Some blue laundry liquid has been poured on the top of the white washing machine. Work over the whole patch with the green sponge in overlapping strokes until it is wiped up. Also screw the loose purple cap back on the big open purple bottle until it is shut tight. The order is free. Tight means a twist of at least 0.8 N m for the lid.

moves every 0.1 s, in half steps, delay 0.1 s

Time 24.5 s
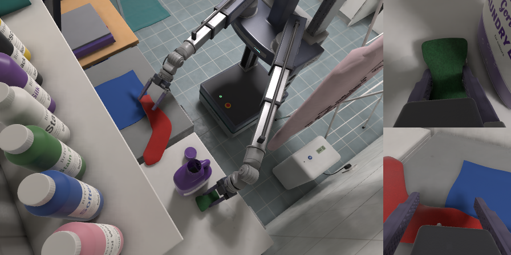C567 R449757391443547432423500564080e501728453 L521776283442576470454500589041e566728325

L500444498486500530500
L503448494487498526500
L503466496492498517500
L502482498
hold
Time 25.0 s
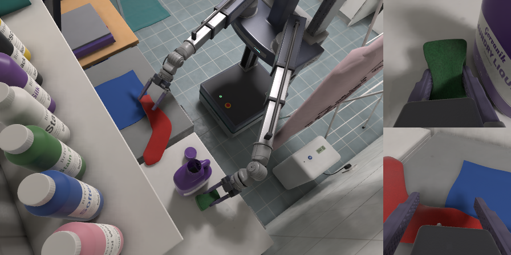C567 R449757391443547432423500564080e501728453 L521766282428560464455500589041e574728329

hold
hold
hold
hold
hold
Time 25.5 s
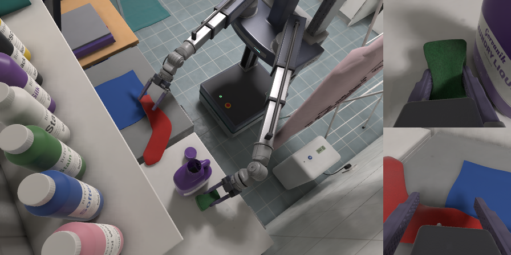C567 R449757390443547432423500564080e501728453 L521765282428559464455499589041e574728329

hold
hold
L497506504501500496500
L495516505505500489500
L491528507508500483500
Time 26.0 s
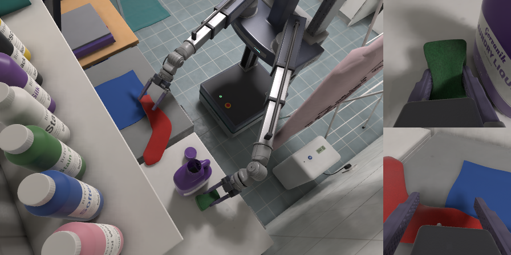C567 R449757391443547432423500564080e501728453 L520766283429561465455500589041e574728329

L491532509510500481500
L491534509509500479500
L493532509509500479500
L497524510508498483500
L504514514505496489500
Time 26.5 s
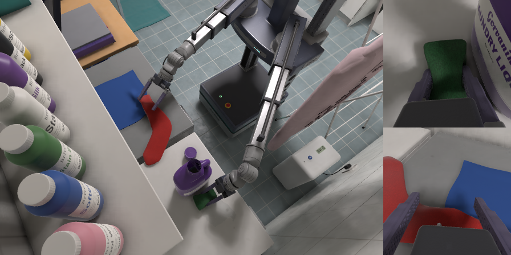C567 R449757391443547432423500564080e501728453 L518775284440574470455500589041e566728327

L510506517503494496500
L514502518502494498500
L518500518500494498500
L518498518500494500500
L518498516502492500500
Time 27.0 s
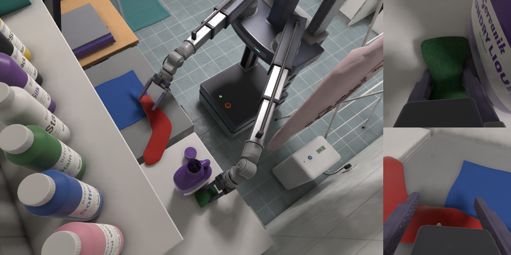C567 R449757391443547432423500564080e501728453 L521776288444577468451501587041e565728330

L518498516502492500500
L518498518500494498500
L520498518500494498500
L520498518500492500500
L520498516500492500500
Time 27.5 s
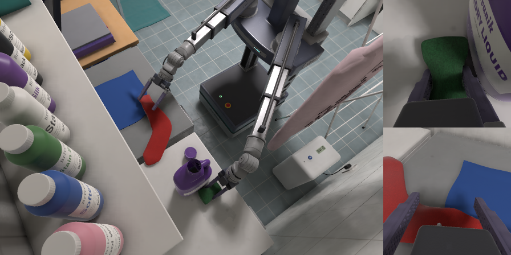C567 R449757391443547432423500564080e501728453 L525776291446577465446500584041e568728336

L518498516500492500500
L520498514500492500500
L519500506502490500500
L518500496502490500500
L516498484500488500500
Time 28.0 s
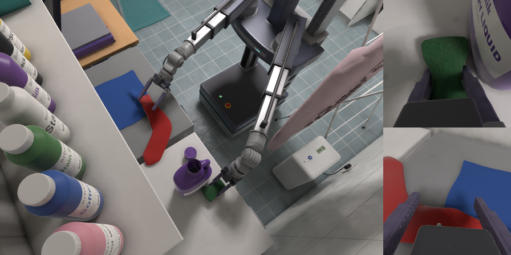C567 R449757391443547432423500564080e501728453 L529776294449577461439499580041e570728341

L519498473500484498500
L518498465500482498500
L515496462498482500500
L517488456495480505500
L518478447489476509500
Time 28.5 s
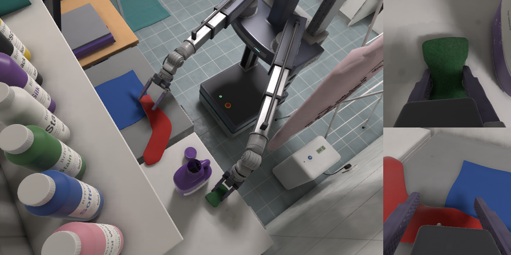C567 R449757391443547432423500564080e501728453 L532776287454576455430500571041e570728339

L518464439482470514500
L518454439478468517500
L516452448478470515500
L513460460481478510500
L505474479489488505500
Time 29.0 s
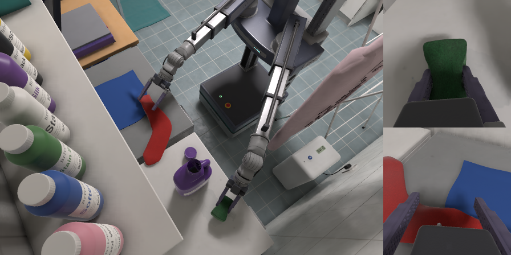C567 R449757391443547432423500564080e501728453 L537768273460563434415500552041e571728337

hold
hold
hold
hold
hold
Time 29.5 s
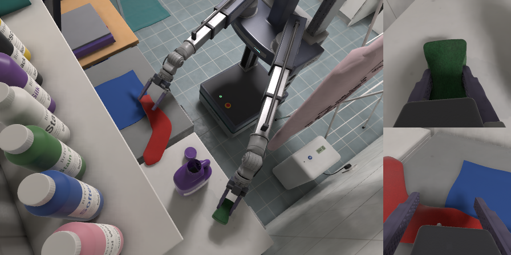C567 R449757391443547432423500564080e501728453 L537766271461560430413500549041e571728338

L511498493500486500500
L522500483502472500500
L535504473504456499500
L544506468504444498500
L548504466504436498500
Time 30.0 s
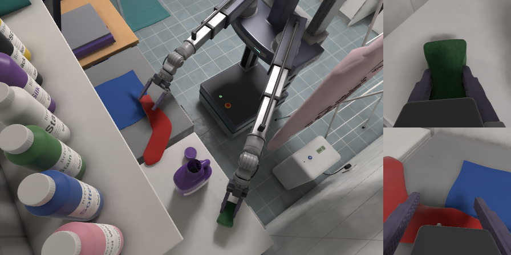C567 R449757391443547432423500564080e501728453 L542767267476562425404500530041e568728337

L546506466504436499500
L543510474506442501500
L534514486510450501500
L520522501514464502500
L505526511519476504500
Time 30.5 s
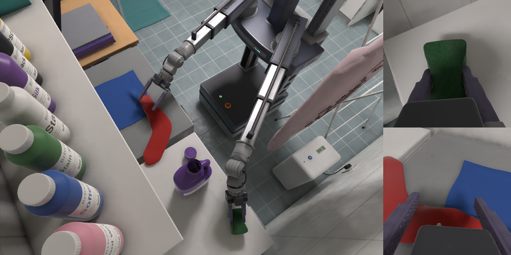C567 R449757391443547432423500564080e501728453 L552770260513567427402500482041e556728330

L500524518519486504500
L498518516514492502535
L499510510
hold
hold
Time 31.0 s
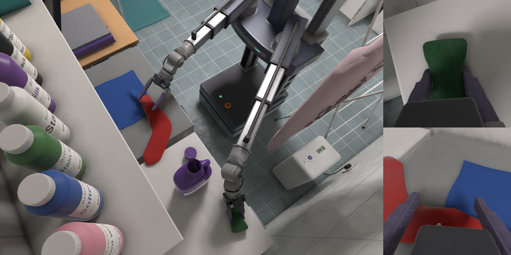C567 R449757391443547432423500564080e501728453 L552775263518575436404500473041e552728326

hold
hold
hold
hold
L500494502
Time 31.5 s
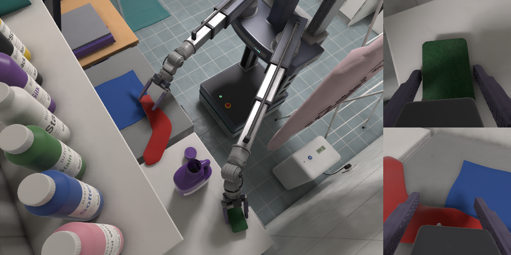C567 R449757391443547432423500564080e501728453 L552775263518575437404500473076e552728325

L502484498492500499500
L503468492481500496504
L505448489471500492500
L505436495465502490500
L501442522469504492500
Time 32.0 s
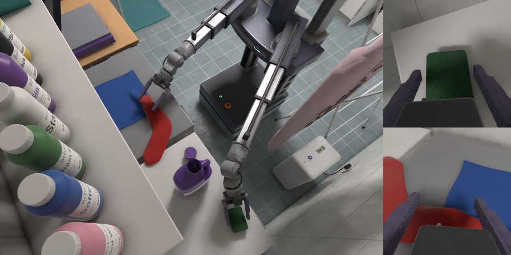C567 R449757391443547432423500564080e501728453 L553769261521565427404500473077e552728329

L499456553477506495500
L496472583487508496500
L496482599492510497500
L493488606496510499500
L493490608496510501500
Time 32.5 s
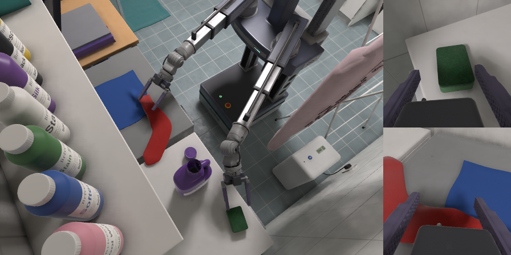C567 R449757391443547432423500564080e501728453 L552761278518553417402500479080e553728349

L493490608496510501500
L493490608496510499500
L493490608496512499500
L492490608496512499500
L492492608496510501500
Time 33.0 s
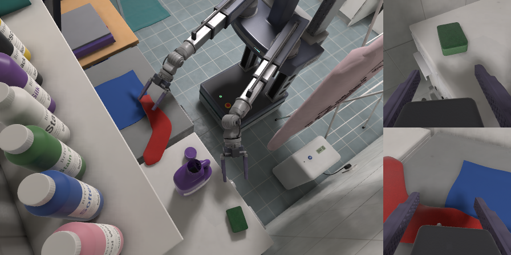C567 R449757391443547432423500564080e501728453 L551759304510550414401500489080e558728376

L485492605496510501500
L465492591498512500500
R500496500 L441492576498514500500
R495484495495500505500 L417494559498516500500
R493468489489500509500 L399494549498516500500
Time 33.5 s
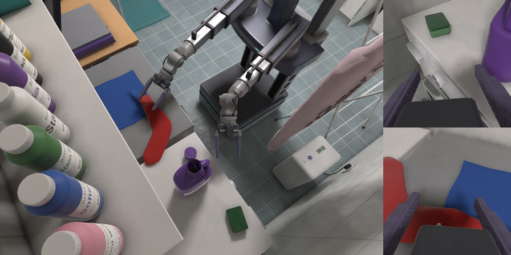C567 R449757391443546432423500564080e501728453 L542758327501547412400500499080e559728400

R490460487485498512500 L391494544498518500500
R490460487485498512500 L389496544498518500500
R493472493489500509500 L391496544500518500500
R498484496 L396500541502516500500
R500494500498500500500 L420514534508512499500
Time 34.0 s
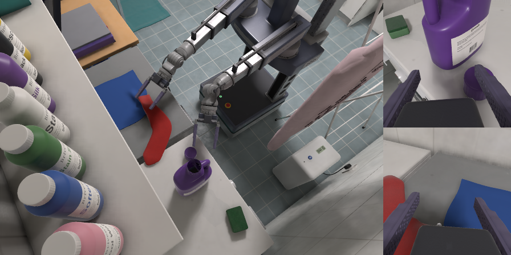C567 R447750388440535428423500564080e500728452 L515757338488546412401500513080e544728408

L443528525516510498500
R500498502 L470536516520506497500
L489534507520502495500
L501522504514500496500
hold
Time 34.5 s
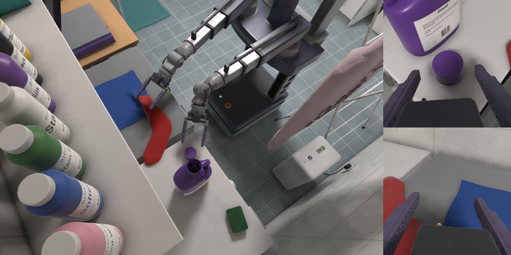C567 R447749388440534427423500564080e500728452 L505764343485558420402500519080e534728409

L502500502
hold
hold
hold
hold
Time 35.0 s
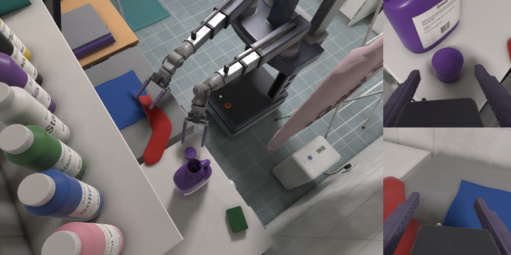C567 R447749388440534427423500564080e500728452 L505765343485559420402500519080e534728408

R502498500
hold
hold
hold
R500502500 L500502502
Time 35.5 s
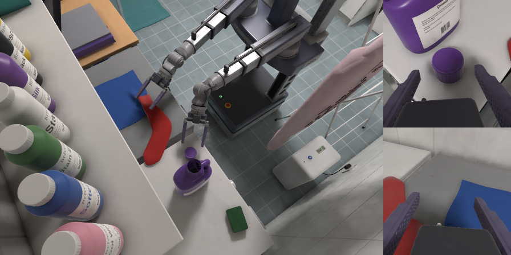C567 R447749387440534427423500564080e501728452 L505765343485559420402500519080e534728408

R500516500e500518500 L500516502e502518500
R500532500e500534500 L500534500e502534500
R500544502e500546500 L500544500e502546498
R500542502e500546500 L500544500e502546500
R500532502e500534500 L500532502e502534502
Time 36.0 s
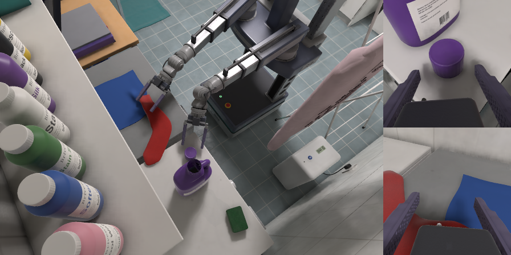C567 R447756387440534427423500564080e500733452 L505772343485559421402500519080e534733408

hold
hold
hold
hold
L500498500
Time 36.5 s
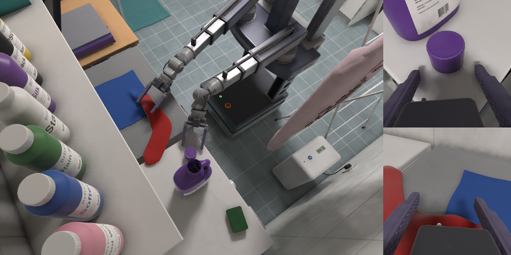C567 R447759387440534427423500564080e501738452 L505775343485559421402500519080e534738408

L499498492
L496498482
L494500470500500502500
L492500465
L492498465
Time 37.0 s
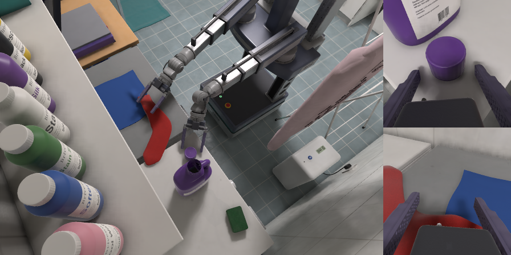C567 R447759387440534427423500564080e500738452 L504775339485559421402500519080e533738405

L492498467
L494498470
L497498478
L499498490
hold
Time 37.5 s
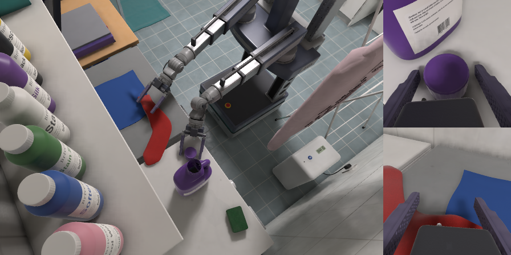C567 R447759387440534427423500564080e500738452 L502775331485559421402499519080e531738397

L500498500
L500498500500500500460
L500498500500500500460
L502498502500500500460
hold
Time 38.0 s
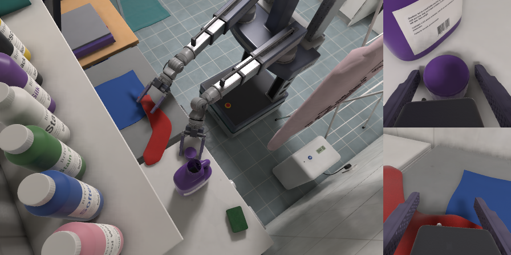C567 R447759387440534427423500564080e500738452 L502775331485559421402499519080e531738397

L500498502500500500460
L500498500500500500460
L500498500500500500460
L500498500500500500490
L500498502500500500490
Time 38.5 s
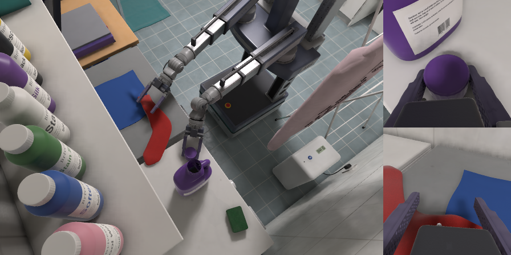C567 R447759387440534427423500564080e500738452 L502775331485559421402499519056e531738397

L500498502500500500490
hold
hold
hold
hold
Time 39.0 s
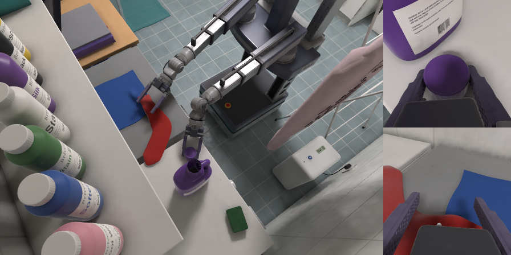C567 R447759387440534427423500564080e500738452 L502775331485559421402499519056e531738397

hold
hold
hold
hold
L500496502498500500500
